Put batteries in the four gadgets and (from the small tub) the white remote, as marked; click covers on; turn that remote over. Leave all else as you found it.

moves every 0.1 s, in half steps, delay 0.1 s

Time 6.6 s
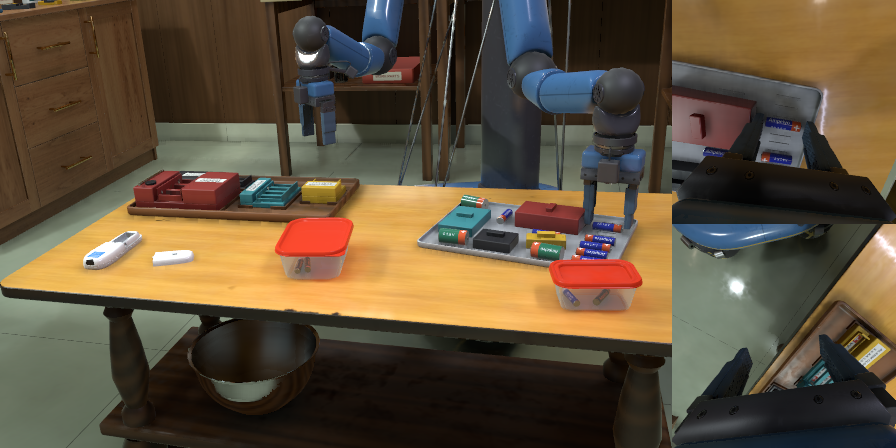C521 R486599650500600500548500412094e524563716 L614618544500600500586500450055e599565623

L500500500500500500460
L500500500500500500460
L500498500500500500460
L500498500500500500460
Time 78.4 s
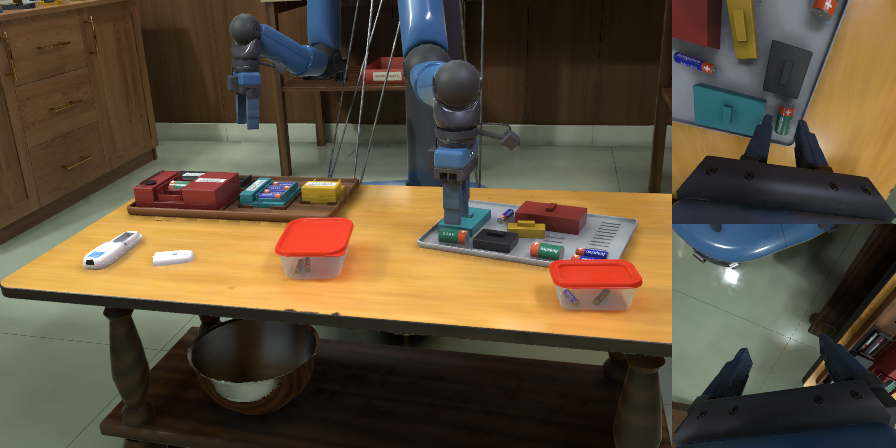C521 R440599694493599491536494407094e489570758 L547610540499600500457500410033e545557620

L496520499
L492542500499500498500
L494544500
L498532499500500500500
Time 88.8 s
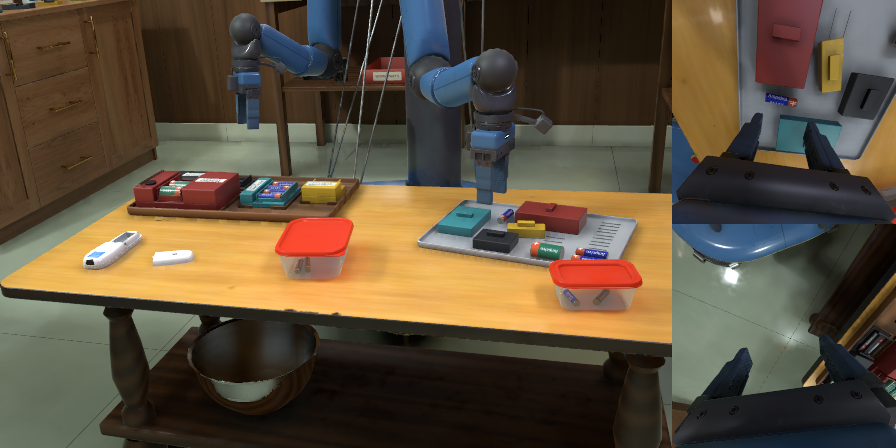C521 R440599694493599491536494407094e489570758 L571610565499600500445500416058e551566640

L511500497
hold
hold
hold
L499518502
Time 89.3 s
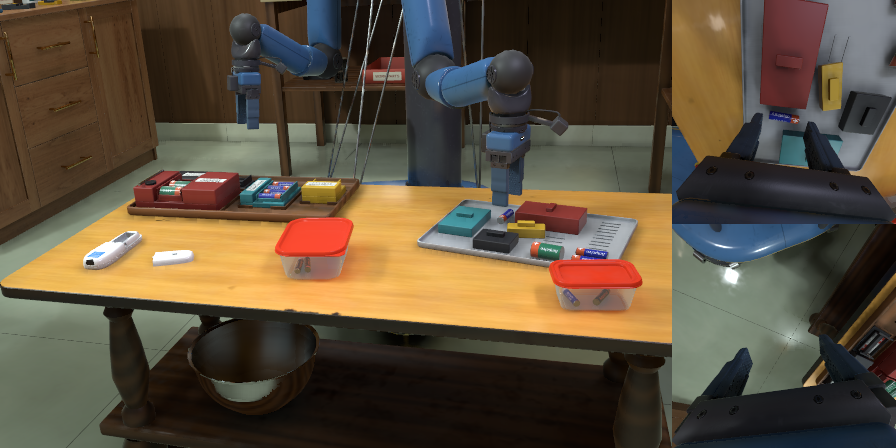C521 R440599694493599491536494407094e489570758 L574611565500600500444500417058e551566640

L497534503
L498536501
L498528499
L500514500
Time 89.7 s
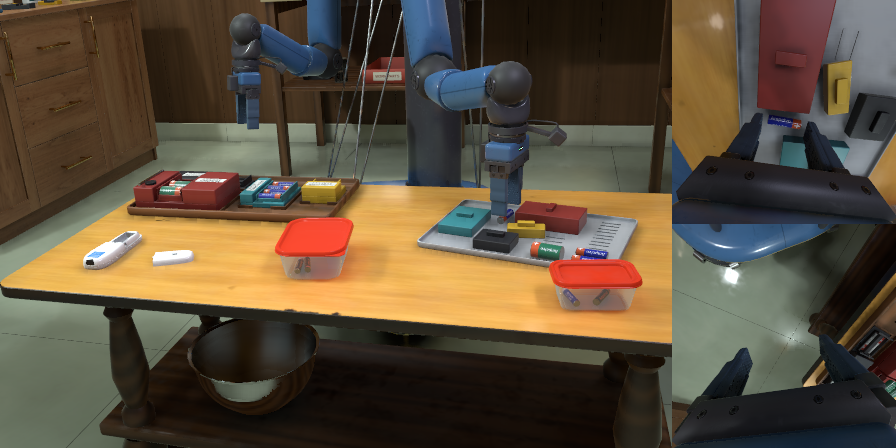C521 R440599694493599491536494407094e489570758 L574617565500600500444500417058e551566641

L499504502
hold
L500500500500500500460
L500498500500500500460
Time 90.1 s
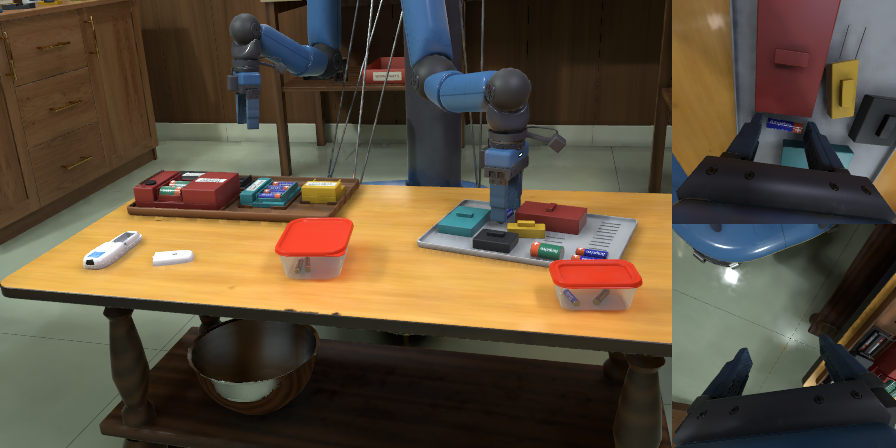C521 R440599694493599491536494407094e489570758 L574618565500600500444500417058e551566641

L500498500500500500460
hold
hold
L500500500500500500460
L500500500500500500490
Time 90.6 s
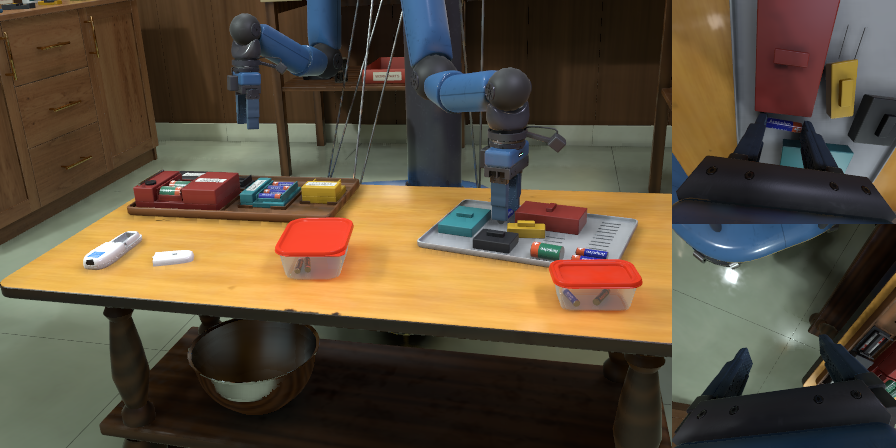C521 R440599694493599491536494407094e489570758 L574618565500600500444500417048e551566641

L500500500500500500490
L500500500500500500490
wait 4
L500472500
L498444501
L483430510500490500500
L461432523499474502500
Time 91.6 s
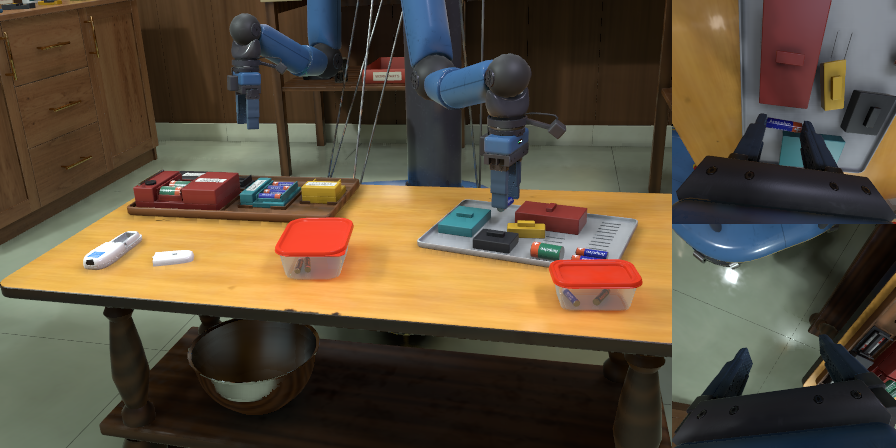C521 R440599694493599491536494407094e489570758 L572608566500600500447500415048e550566641

L429458543498454501500
L401488561496436501500
L388502570498428501500
L386504569497428503500
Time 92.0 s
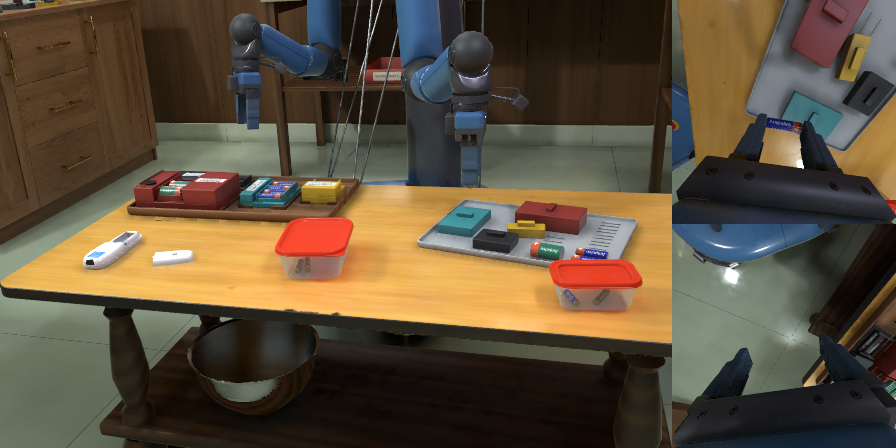C521 R440599694493599491536494407094e489570758 L550603579501600497494497400048e544569655

L387504567499428504500
L385504567500426506500
L384502564500426506500
L382502562502428507500
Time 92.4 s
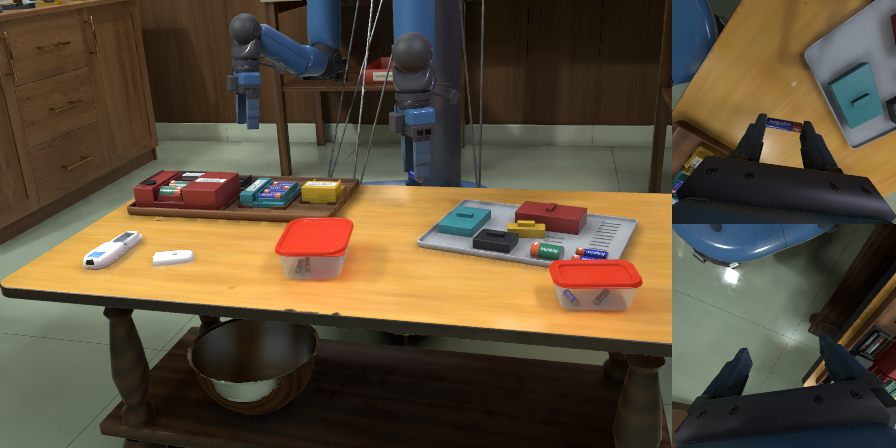C521 R440599694493599491536494407094e489570758 L528603592500600496541496409048e543570669

L383502560503428505500
L383504558503428505500
L389508568505428503500
L397510576505430503500
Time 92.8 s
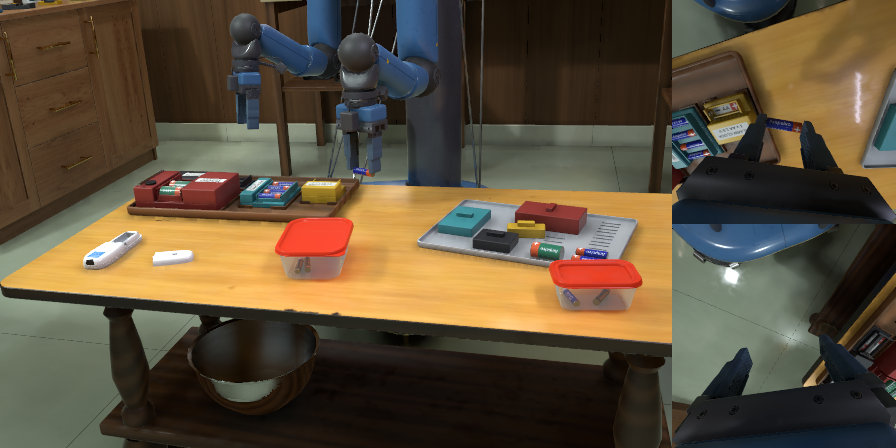C521 R440599694493599491536494407094e489570758 L503604606500600497582499443048e546570671

L419510563504444501500
L441508544504460501500
L467504522501478502500
hold
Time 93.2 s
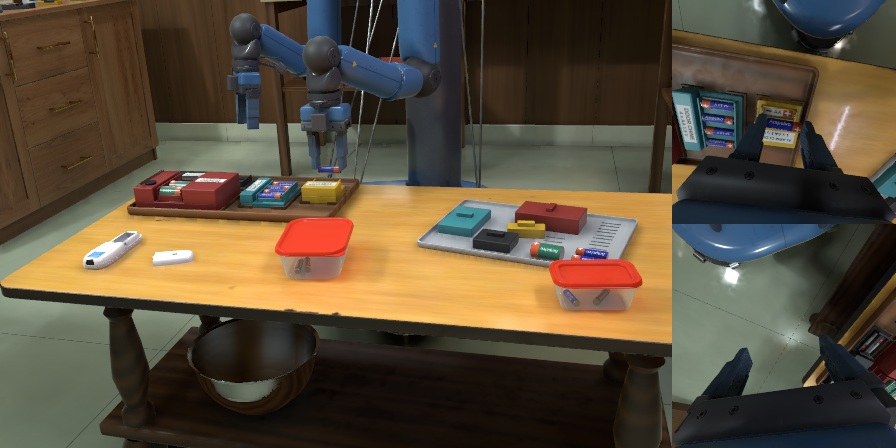C521 R440599694493599491536494407094e489570758 L490606616500600499596500472048e546570669

hold
hold
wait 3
L498510501502500499500
L493522502
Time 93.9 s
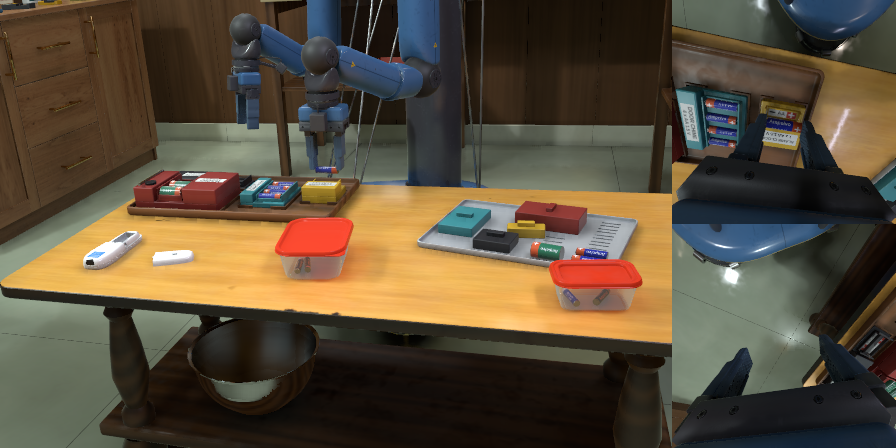C521 R440599694493599491536494407094e489570758 L490606616499600499596500472048e546570669

L493524502502500499500
L498518501501500498510
L500510500500500500504
hold
